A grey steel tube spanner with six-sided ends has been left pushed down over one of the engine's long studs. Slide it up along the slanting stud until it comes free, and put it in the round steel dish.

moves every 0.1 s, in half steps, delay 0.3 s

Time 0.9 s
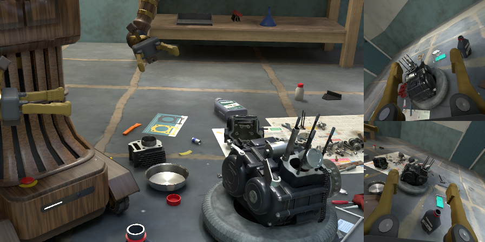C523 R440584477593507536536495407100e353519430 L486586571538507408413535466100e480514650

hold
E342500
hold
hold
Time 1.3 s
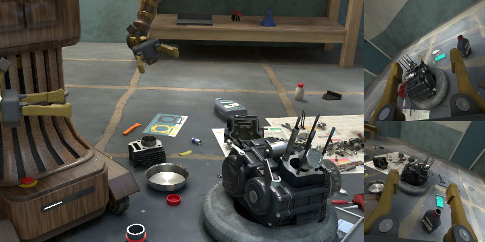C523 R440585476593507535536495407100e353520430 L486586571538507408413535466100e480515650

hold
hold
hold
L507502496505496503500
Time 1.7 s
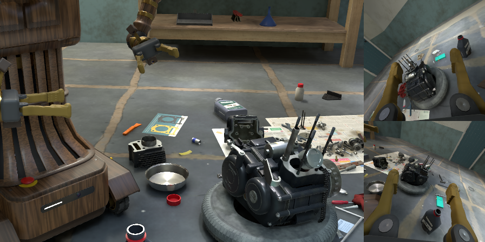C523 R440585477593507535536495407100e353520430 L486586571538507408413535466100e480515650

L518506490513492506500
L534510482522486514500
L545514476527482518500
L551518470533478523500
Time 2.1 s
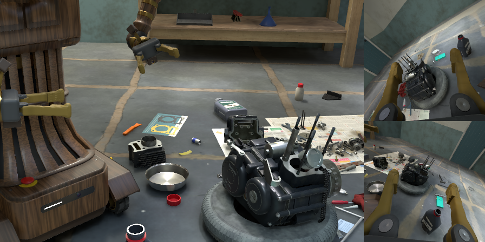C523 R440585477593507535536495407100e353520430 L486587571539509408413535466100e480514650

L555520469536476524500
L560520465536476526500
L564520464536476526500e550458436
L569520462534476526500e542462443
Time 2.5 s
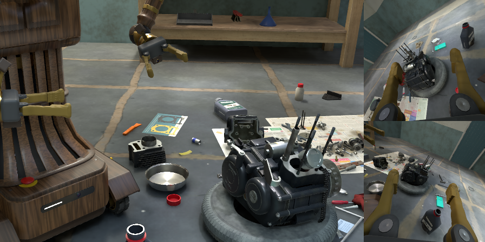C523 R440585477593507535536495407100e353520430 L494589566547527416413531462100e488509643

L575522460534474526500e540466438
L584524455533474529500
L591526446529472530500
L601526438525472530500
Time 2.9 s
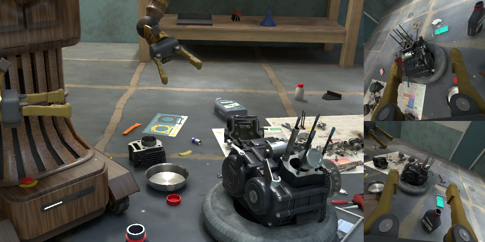C523 R440585477593507535536495407100e353520430 L505593560552550430414527456100e497502633

L608528432520472527500
L611528429512474523500
L614528425504474518466e531494356
L614528425496476512500
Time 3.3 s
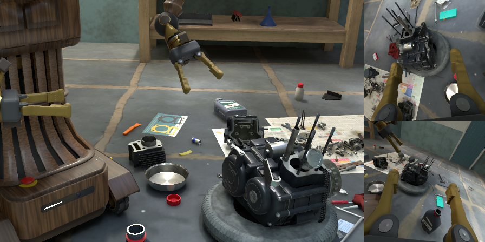C523 R440585477593507535536495407100e353520430 L521598550551568448418521447100e503497620

L615530423489476504500
L616532425482478496500
L614534425477480487500
L605532435472482480500
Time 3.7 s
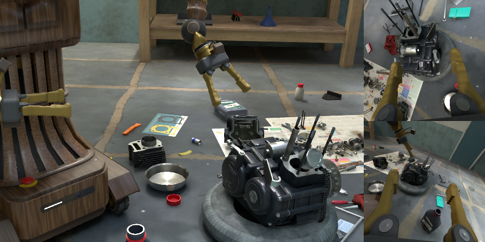C523 R440585476593507535536495407100e353520430 L540604537551574456424514436100e509495600

L590528446473484477500
L567522462478488478500
L545514476483492482500
L524506490490496489500
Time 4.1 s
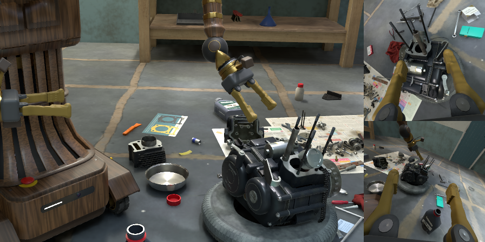C523 R440585477593507535536495407100e353520430 L557609526559567454432510427077e510506589

hold
hold
hold
hold
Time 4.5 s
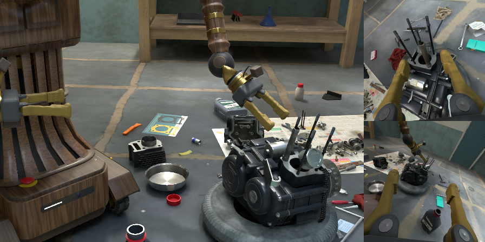C523 R440585476593507535536495407100e353520430 L566612520567555451437508422066e508517585

hold
hold
L497496505
hold
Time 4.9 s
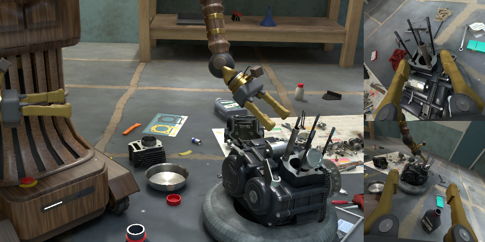C523 R440585476593507535536495407100e353520430 L567612520568555451437508422066e508518585

hold
hold
L512510492500500500476
L527522480
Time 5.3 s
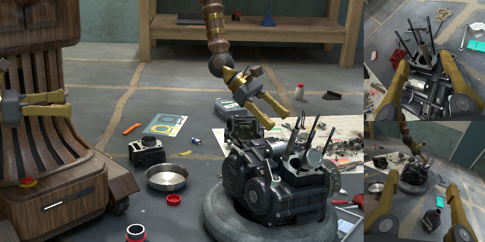C523 R440585477593507535536495407100e353520430 L567612520568555451437508422066e508518585

L538532470
L542532469
L535526471
L525520479
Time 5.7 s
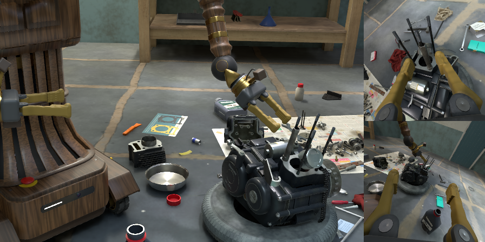C523 R440585477593507535536495407100e353520430 L570615518568555451437508422042e508520583

L513510489
hold
hold
L498496501499500498460
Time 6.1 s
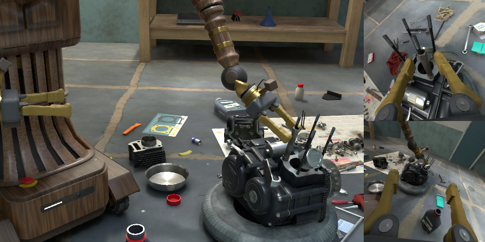C523 R440585477593507535536495407100e353520430 L576619514568555451437508422042e505528576

L496496501499500498460
L496496501500500500460
hold
hold
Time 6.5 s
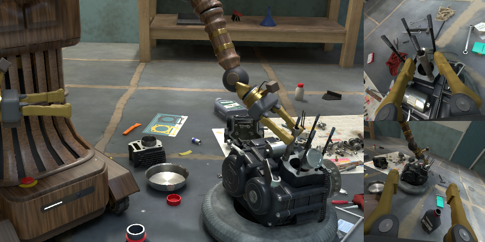C523 R440585476593507535536495407100e353520430 L576620513568554451437508422035e504530575

hold
L496492501
L497480499
L501464496
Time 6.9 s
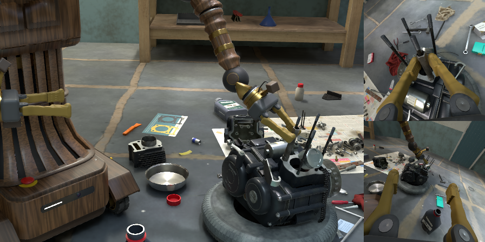C523 R440585477593507535536495407100e353520430 L576620513568555451437508422017e504530575

L506442492
L509426489
L509412484
L509406482
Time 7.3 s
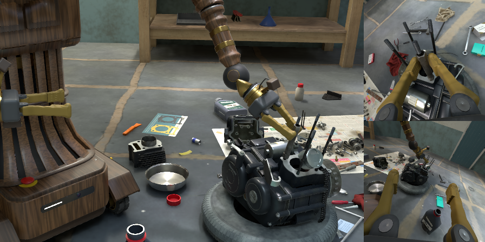C523 R440585477593507535536495407100e353520430 L576617513568555451437508422017e504528575

L511404483
L511402483
L511404483
L509406484
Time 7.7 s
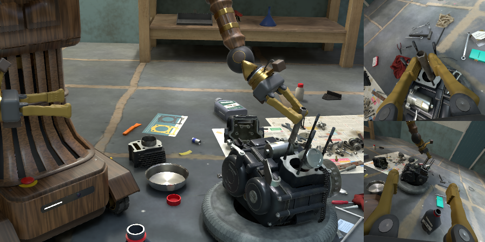C523 R440585477593507535536495407100e353520430 L578604510568555451437508422017e508517577

L508422487
L505438490
L503462495
hold
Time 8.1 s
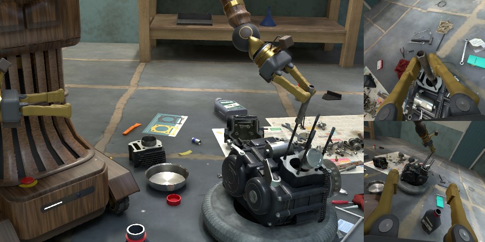C523 R440585477593507535536495407100e353520430 L580588507568555451437508422017e509504578

hold
hold
hold
L482496515503506497500e499504490
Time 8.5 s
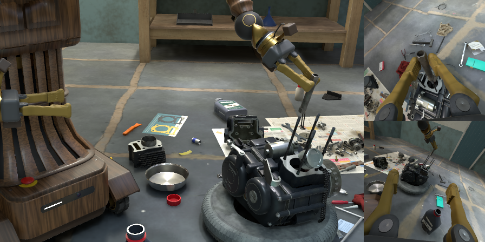C523 R440585477593507535536495407100e353520430 L581582505568555451437508422017e509498577

L462496530509514495500e501492510
L437496551516522492500
L418496564523530492500
L404502573527534491500
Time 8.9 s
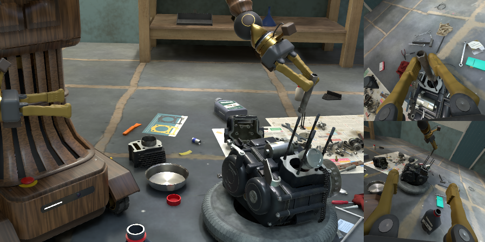C523 R440585477593507535536495407100e353520430 L580582506567555450436509424017e509498577

L396506580528538490500
L392514581528540490500
L393520583530540490500
L394528580530540488500e494486538
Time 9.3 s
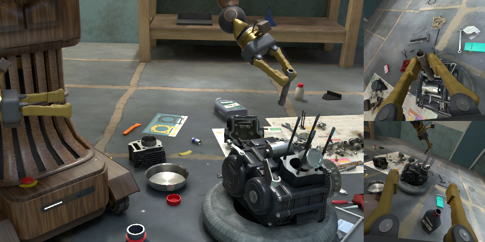C523 R440585476593507536536495407100e353520430 L567582516562558447425522437017e509491588

L396534580530540488500e496492525
L398542579530540488500e498498518
L400548578530538490500e499506511
L404556577530538490500e503514497
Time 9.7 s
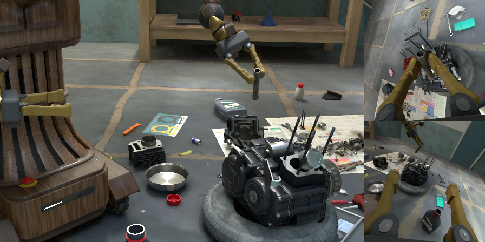C523 R440585477593507536536495407100e353520430 L549586529553563444416536460017e508487600

L407562574528538490500e507520483
L409570573528540490500e510530473
L412576570530540490500e512542462
L415582567530540490500e514550455
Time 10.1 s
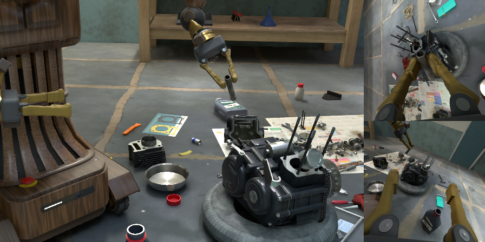C523 R440585477593507535536495407100e353520430 L533595542545570445412546486017e507486605

L420586563530538490500e514560449
L424590562530538490500e513570439
L427594559528538490500e508580432
L431600557528540488500
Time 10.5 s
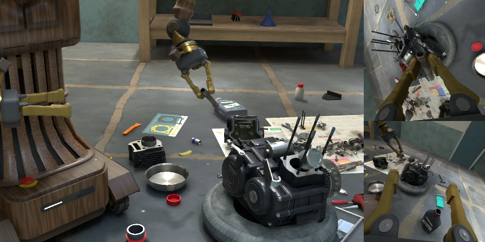C523 R440585477593507535536495407100e353520430 L519608553538576448415551514017e508492602

L434602554528540488500
L437606551530540490500
L439608550530538490500
L442610547530538490500
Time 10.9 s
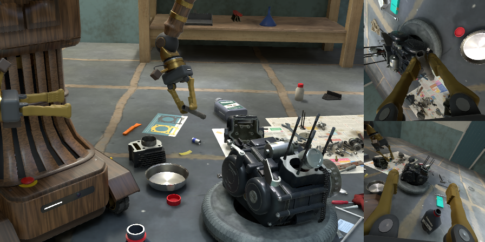C523 R440585477593507535536495407100e353520430 L507624563532582453425552541017e510504593

L444612546530538490500
L447612543530538488500
L448612541530538488500
L452604538528536490500
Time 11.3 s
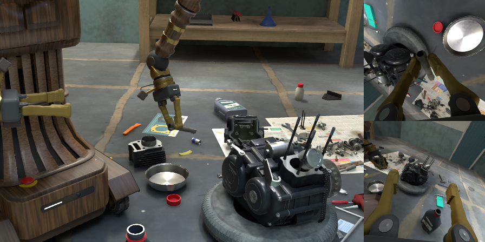C523 R440585477593507535536495407100e352520429 L497643571527588461440547565017e507522583

L457592534525532492500
L465572529519524494500e444570466
L474552522515518495500e456550475
L484530514
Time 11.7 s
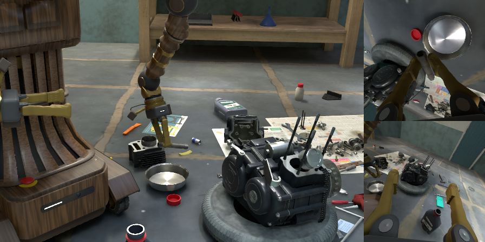C523 R440585477593507535536495407100e353520429 L489661577525592470459538583017e499540574

hold
hold
hold
hold
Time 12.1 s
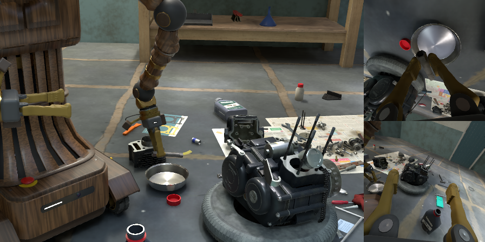C523 R440585476593507535536495407100e353520430 L485670581525593475468533589017e491550571

hold
L500498500
L501498497
hold
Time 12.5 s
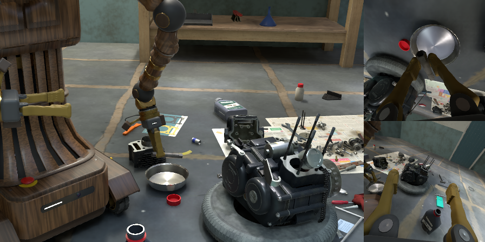C523 R440585476593507535536495407100e353520430 L485670581525594475469532589017e491551570

hold
hold
hold
L498518501499502498500
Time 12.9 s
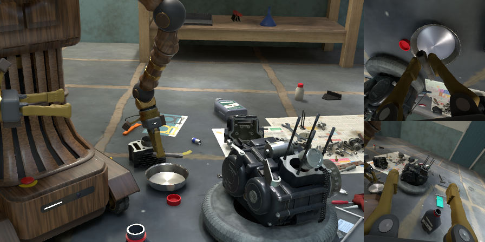C523 R440585477593507535536495407100e353520430 L485670581525594475468532589017e491551570

L496540499
L496564499500504500500
L496574499500504500500
L496574499502504499500
